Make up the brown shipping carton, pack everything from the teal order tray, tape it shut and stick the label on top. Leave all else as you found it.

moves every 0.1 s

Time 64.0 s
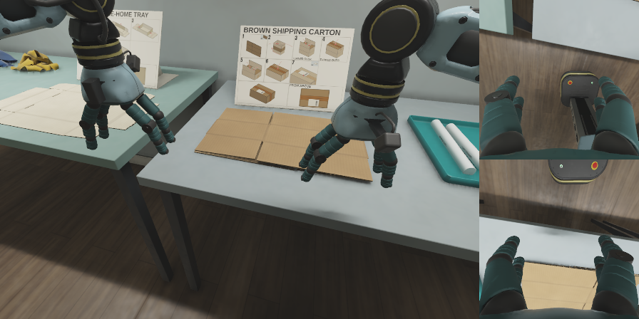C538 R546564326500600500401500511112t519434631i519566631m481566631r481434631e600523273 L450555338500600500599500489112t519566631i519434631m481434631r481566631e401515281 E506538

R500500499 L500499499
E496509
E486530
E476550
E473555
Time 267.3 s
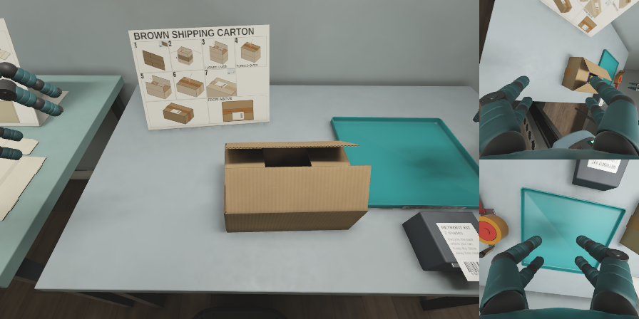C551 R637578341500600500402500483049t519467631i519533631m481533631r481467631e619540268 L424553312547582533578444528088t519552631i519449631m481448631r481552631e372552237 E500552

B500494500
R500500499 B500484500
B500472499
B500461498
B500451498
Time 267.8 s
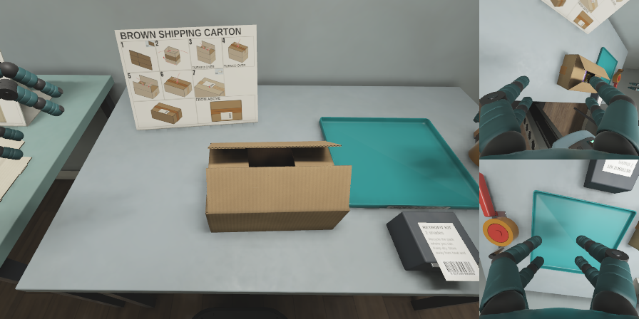C551 R638578341500600500401500483049t519467631i519533631m481533631r481467631e618540268 L425554312547582533578444528088t519552631i519449631m481448631r481552631e370551237 E500552

B500444498
B501439498
B501435498
B500433498
B500435498
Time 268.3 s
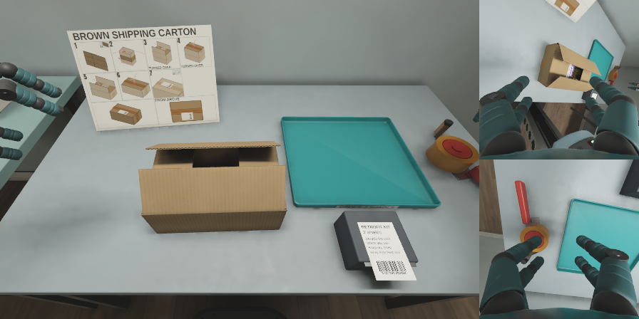C551 R637578341500600500402500483049t519467631i519533631m481533631r481467631e616540268 L424554312547582533578444528088t519552631i519449631m481448631r481552631e368551236 E500552

B500438498
B500443498
B500451499
B501461499
B500471499
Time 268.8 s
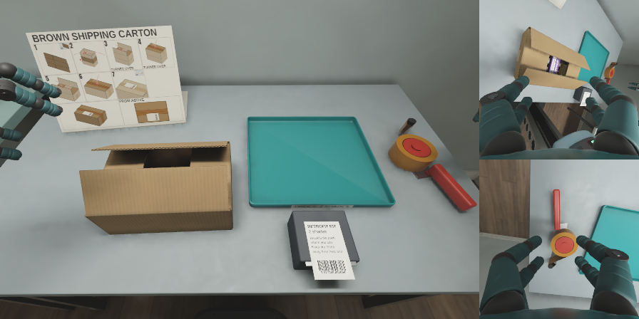C551 R637579341500600500401500483049t519467631i519533631m481533631r481467631e616540268 L424553312547582533578444528088t519552631i519449631m481448631r481552631e369552236 E500552

L496501499 B500482499
hold
hold
hold
hold
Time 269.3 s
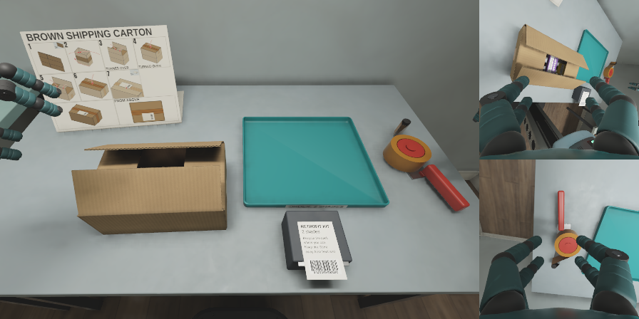C551 R637578341500600500402500483049t519467631i519533631m481533631r481467631e620540268 L424554312547582533578444528088t519552631i519449631m481448631r481552631e372552236 E500552

hold
hold
hold
hold
R498511499
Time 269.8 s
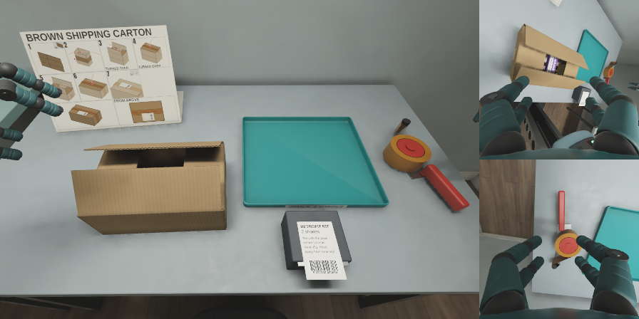C551 R637578341500600500402500483049t519467631i519533631m481533631r481467631e619540268 L424554312547582533578444528088t519552631i519449631m481448631r481552631e372551237 E500552

R498526499m500499500
R497545498
R496559498t500501500i500498500r500501500
R495568497i500499500
R494571497m500499500
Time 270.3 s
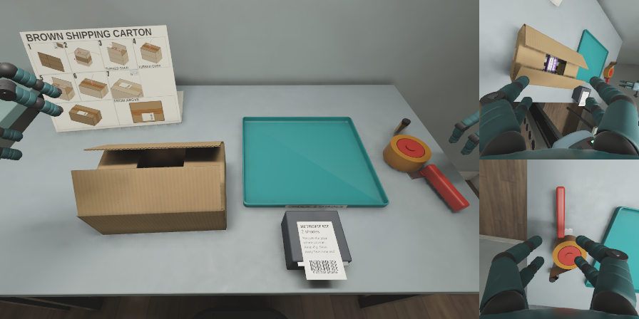C551 R636598341500600499402500483048t519468631i519532631m481533631r481468631e621545266 L424554312547582533578444528088t519552631i519449631m481448631r481552631e372551237 E500552

R495568497t500504499i500494499m500493499r500506499
R496563497t500502500i500498500m500498500r500502500
R497555498t500505499i500493499m500493499r500507499
R498547499t500500501i500500501m500500501r500500501
R499539499
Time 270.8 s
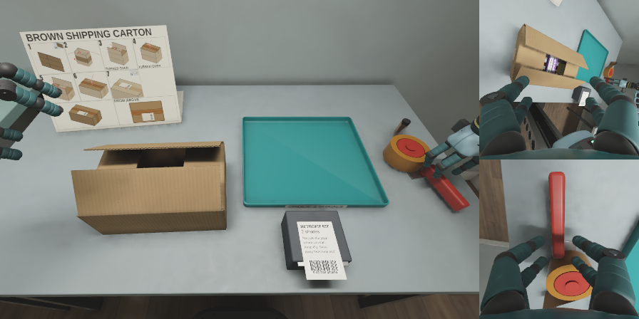C551 R635621340500600499402500483040t519471631i519528631m481528631r481472631e621551266 L424554312547582533578444528088t519552631i519449631m481448631r481552631e372552237 E500552

R500533499t500504501i500496501m500496501r500504501
R500522498i500495500m500495500r500505500
R500512499t500506500i500494500m500494500r500506500
Rt500506500i500494500m500494500r500506500
Rt500506500i500494500m500494500r500505500
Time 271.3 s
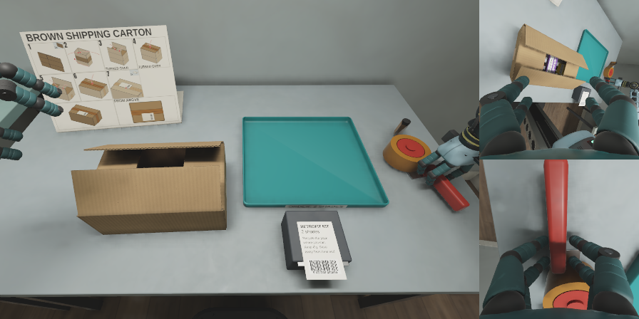C551 R635628340500600500401500483026t519479632i519521631m481521631r481478631e620554267 L424554312547582533578444528088t519552631i519449631m481448631r481552631e372552237 E500552

Rt500506500i500494500m500494500r500506500
Rt500506500i500494500m500494500r500506500
Rt500501500i500494500m500494500r500506500
Rt500507497i500491497m500491497r500509497
Rt500520490i500473486m500473486r500527486
Rt500530483i500460472m500460472r500541472
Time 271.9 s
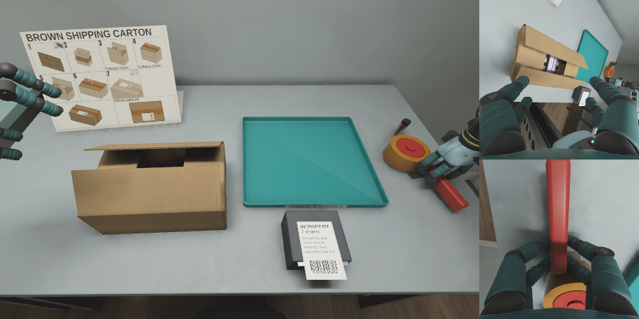C551 R635628340500600500401500483016t519484631i519516631m481516631r481484631e620554267 L424554312547582533578444528088t519552631i519449631m481448631r481552631e372551237 E500552

Rt500532481i500456466m500456467r500544467
R499496499m500457467 L501499500501501500500t500501500i500498500m500498500r500502500
R499485499 L507498509503504502500
R499469499 L515497521506508504500t500503500i500496500m500496500r500504500
R499446500 L527497538510514507500
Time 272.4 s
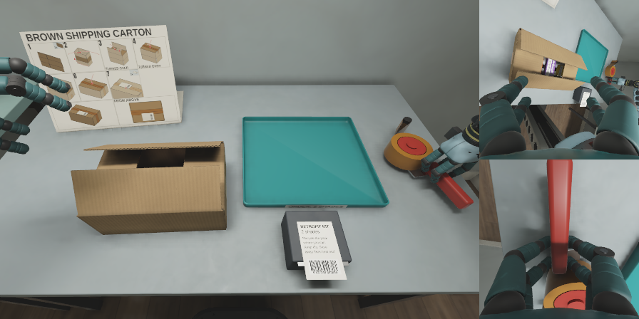C551 R634624340500600499402500483015t519485630i519516631m481515631r481484631e620553267 L427553316547582533581445522092t519554631i519446631m481446631r481554631e372550239 E500552

R496428501502500500500e503480493 L539497551514520510500
R481420509505501499500e502478494 L549499558517524511500t500501500
R463424517509502498500 L557503560518526512500
R444434524512504497500 L563508558519526511500
R431442526515505497500 L567511554519527511500e531472560
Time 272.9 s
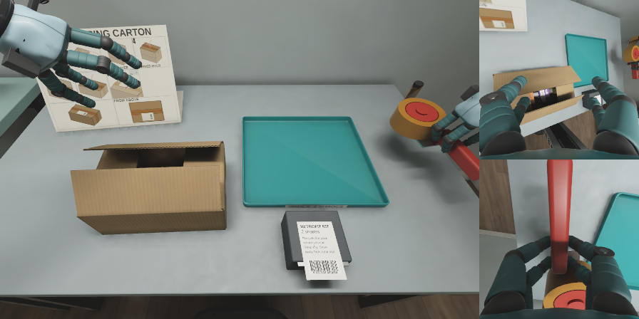C551 R623597346504600507401505485015t519485630i519516631m481515631r481484631e621546264 L447554338545582535589458484095t519556631i519445631m481444631r481555631e377536260 E500552

R423448523517505498500 L571515548519527510500e535477557
R418450518519505499500 L574517542519527509500e538482554
R416451510520505501500 L577520535519527508500e541489552
R414453503520505502500 L579523530519527507500e544493549
R413455494521504504500t500530483m500457466 L581525523518527506500
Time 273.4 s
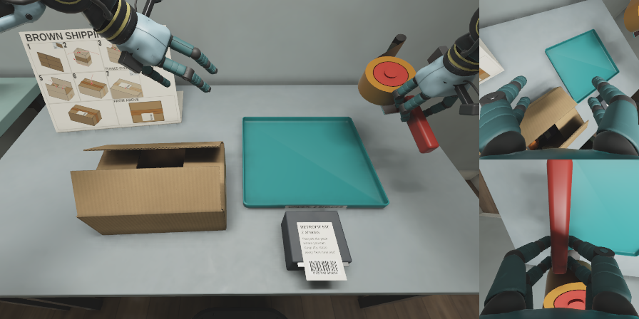C551 R592579352507595530401509494015t519485630i519516631m481515631r481484631e620541266 L477561354548580536580477445095t519556631i519445631m481444631r481556631e392529281 E500552

R413457486521504505500 L582526518518527505500
R415461477521503507500 L581526511518526504500
R419465471520502507500 L577525506517525504500
R432472470517501507500 L565522502514521503500
R448479474513501506500 L550517500511516502500
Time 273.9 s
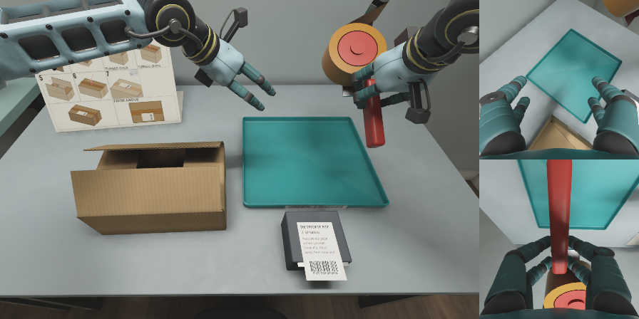C551 R562565344503585553400504500015t519485630i519516631m481515631r481484631e618538268 L506571359555576535558496419095t519556631i519445631m481444631r481556631e410531296 E500552

R467487482508500505500 L531510499507510500500
R482493489
hold
hold
R498497498501500501500
L499500498501500500500
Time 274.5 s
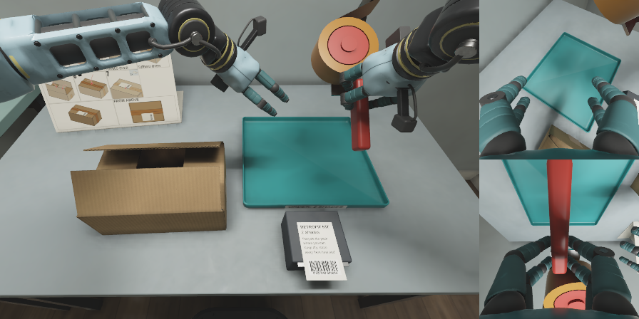C551 R556563341500582557400500500015t519485630i519516631m481515631r481484631e618537269 L512573359557574535553499415095t519556631i519445631m481444631r481556631e415532299 E500552

R499498499
hold
L499499499
R499498498502500500500
B499504499
